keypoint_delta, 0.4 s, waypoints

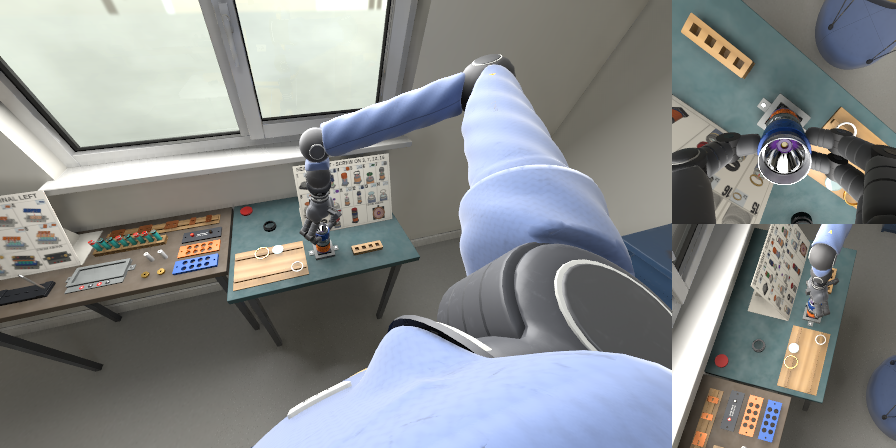R -54 650 569, 0 100 0, -66 0 -75, 49, tips 0 -37 163, 15 33 160, -15 35 161. Head -35 46. Camera 761, 0 72 69, 100 0 0

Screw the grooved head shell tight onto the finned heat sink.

R500499500508501451490501548t500508498i500494499m500494498 E501500
